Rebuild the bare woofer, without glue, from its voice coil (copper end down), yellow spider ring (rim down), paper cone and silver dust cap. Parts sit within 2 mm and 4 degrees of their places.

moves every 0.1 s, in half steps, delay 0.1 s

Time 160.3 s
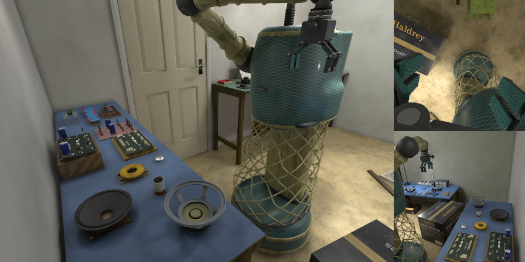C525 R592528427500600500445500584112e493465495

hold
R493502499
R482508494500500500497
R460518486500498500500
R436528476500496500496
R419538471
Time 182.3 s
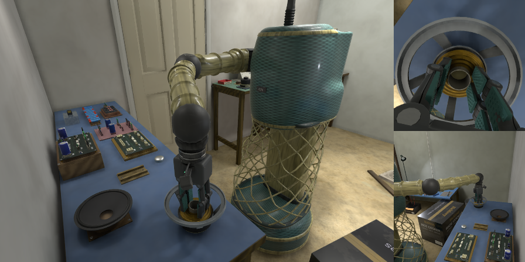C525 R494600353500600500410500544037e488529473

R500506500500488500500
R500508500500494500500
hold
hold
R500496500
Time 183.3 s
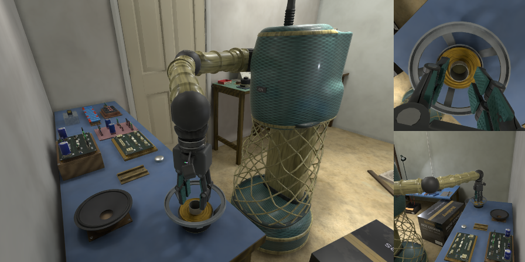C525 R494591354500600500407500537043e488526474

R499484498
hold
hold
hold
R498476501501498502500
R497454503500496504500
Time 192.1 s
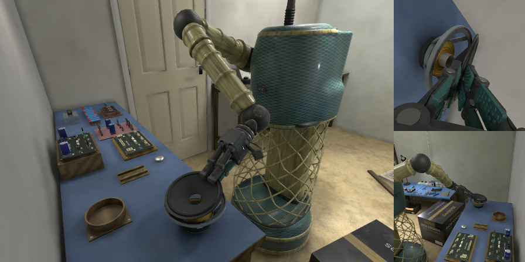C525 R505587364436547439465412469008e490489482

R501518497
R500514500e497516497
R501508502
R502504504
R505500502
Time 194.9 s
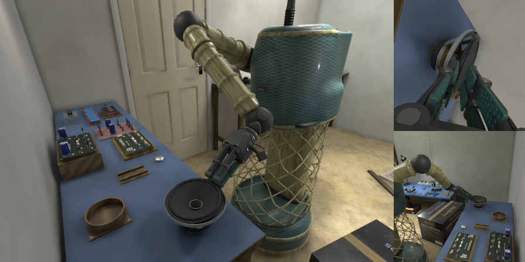C525 R510589368436547439465412469014e490490482

R510480509
R507486506
hold
hold
hold
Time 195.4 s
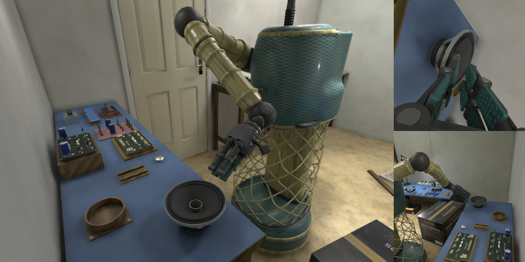C525 R512585370436547439465412469014e491487483

R499480498499502498500e496494506
R497464497500506496500e496486510
R494474496501512491500
R491496493500516485500
R487506488500522478500
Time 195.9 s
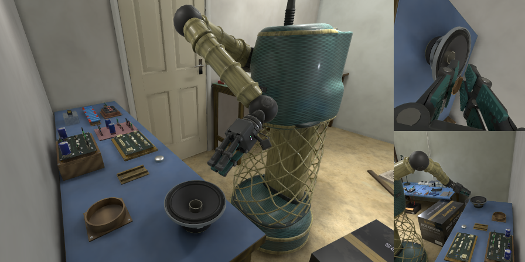C525 R511581369435549442460413471014e490486484

R484506487501526476497
R487504488503526475497
R487504488503526475500e490532496
R487506488500528474500
R485506489500528474500
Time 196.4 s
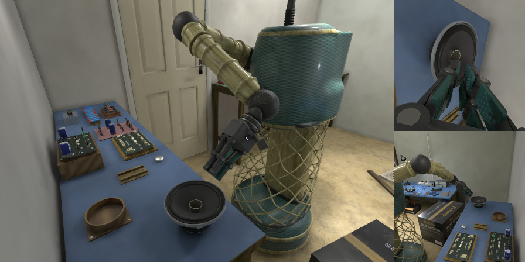C525 R507582366436564458437425481011e488492483

R487504488503526475500
R487504488503526475503
R486506486500528474503
R486506486500528474503
R487504488501526476495
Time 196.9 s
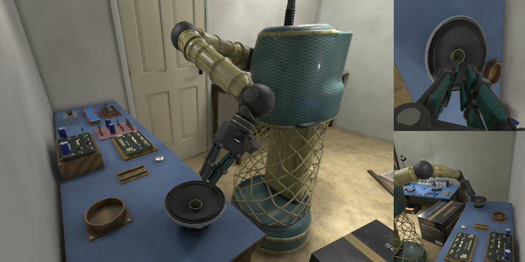C525 R503584363445580475418443500014e486501481

R487506488501526476500
R487506488501528476500
R486506486502528473500e498540490
R488504486500526474500e497538493
R487506488501526476500e499538492
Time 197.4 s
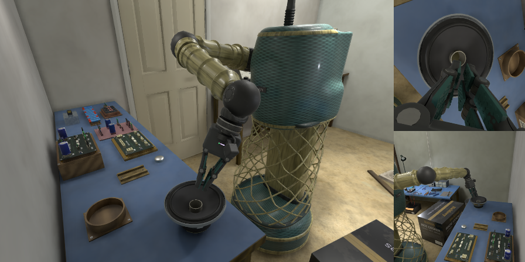C525 R500585359462592489409464522008e486510478

R487504488501526476500
R488504487501526476503
R488504487502528473503
R488506487502528473497
R487504488501526476500
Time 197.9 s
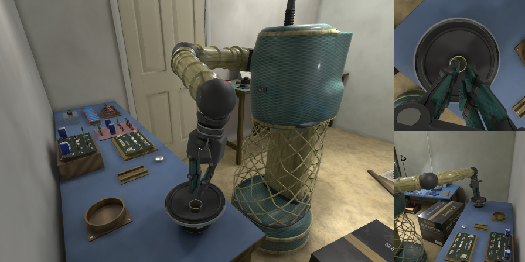C525 R496587356483599498411486544011e486519476

R489504489501522480500
R493502492501516487500
R496502495501508491500
R498500496498504496500
hold
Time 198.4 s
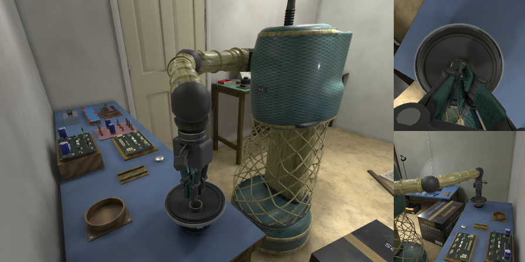C525 R494588353500600501419500559006e488525474

hold
R500506500
R500514500
R501526502
R501534502
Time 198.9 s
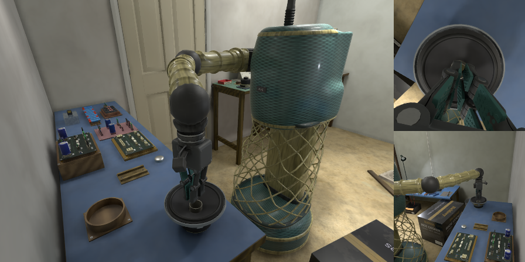C525 R493590353500600500420500560006e488526474

R501532502
R500524500
R500514500
R500510500
R500506500
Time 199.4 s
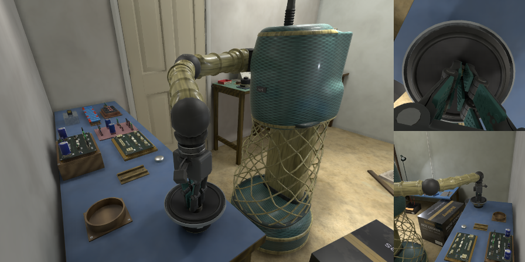C525 R493597353500600500420500560006e488530474

R502508499
hold
hold
R501498502
R501488502500500500512
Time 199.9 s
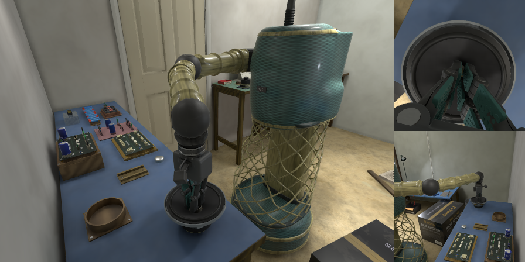C525 R493597353500600500420500560006e488530473

R500470500
R502454499500500500528
R502460499
R500476500
R498488501
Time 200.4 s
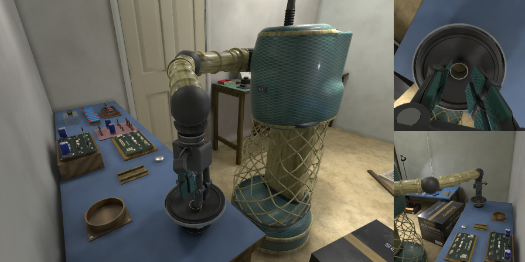C525 R494589353500600500420500560034e488526474

hold
hold
R502500499
hold
hold
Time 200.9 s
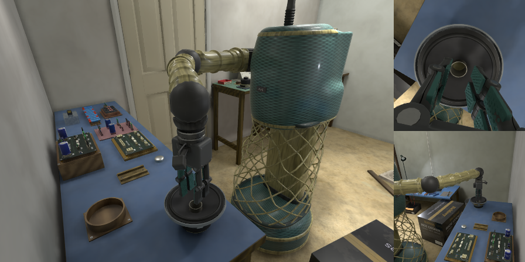C525 R494588353500600500420500560034e488525474

R497482508
R492468516500498500503
R482478535
R473502556500496500507
R462516576
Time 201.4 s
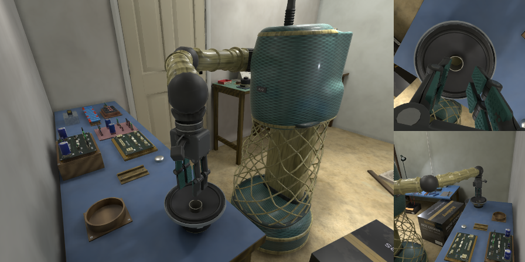C525 R492584357499600500419500559037e484522478

R458518587501494497503
R455518592501494497500
R456520594502494499504
R456522594502494499500
R455520592502494499503
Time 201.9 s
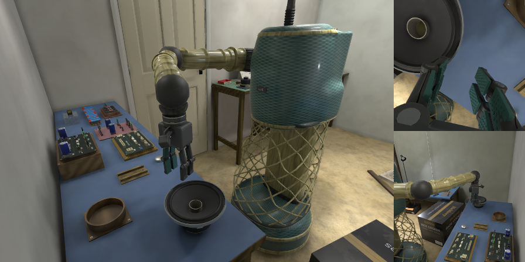C525 R480588380499600499417500555049e466522499

R455520592502494499500
R456520594502494499504
R455520592501494497500e460514592
R455518592501494497503e464514592
R455520592502494499500e470510590
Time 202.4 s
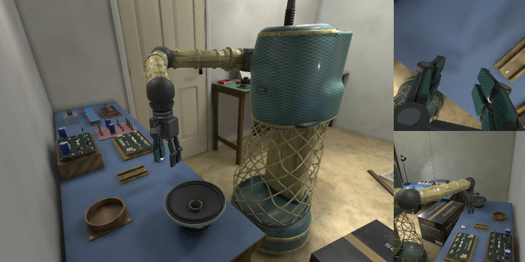C525 R468594405500600500414500550056e453523524

R457518589500494500500
R461516583500494500500
R465514573502496499500
R476512551
R486506529
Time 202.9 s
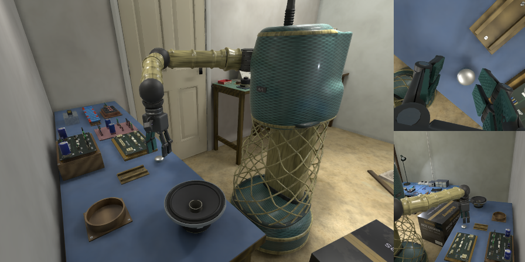C525 R457599428500600499411500546059e446525547

R495502513
R497500503501498502500
hold
R502500499500500500500
R502500499500500500496
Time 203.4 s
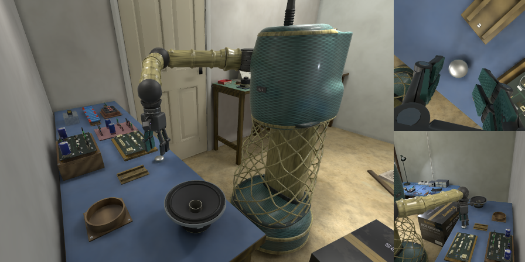C525 R454600432500600500410500545059e446525551

R500506500
R502516499500500500494
R502532499
R502542499
R500536500e500526494
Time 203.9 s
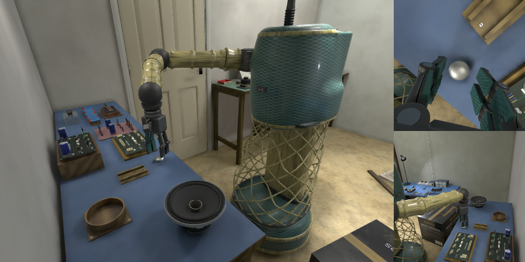C525 R455603432500600500411500545052e446527551

R500524500
R500512500
hold
hold
R502498499500500500483
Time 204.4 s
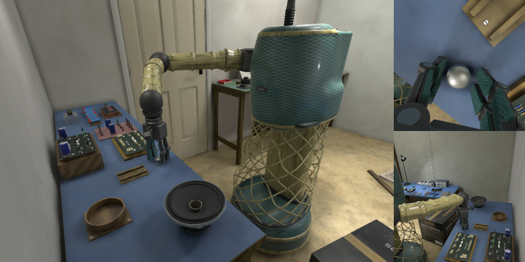C525 R455609432500600500411500545052e446531550

hold
hold
hold
hold
R500494500
R500486500
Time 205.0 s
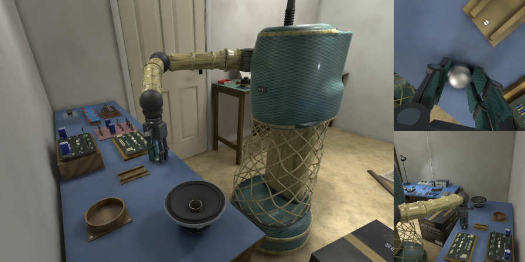C525 R455609432500600500411500545038e446531550

R500474500
R502466499
R502470499
R500482500
R500492500
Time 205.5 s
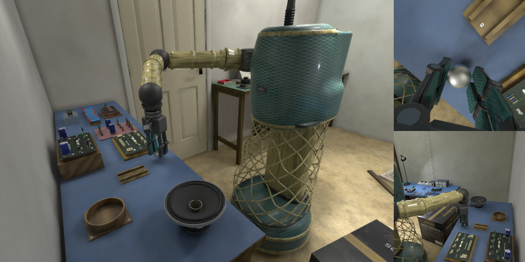C525 R455602432500600500411500545038e446527551

hold
hold
R501482497
R502460495
R511436478
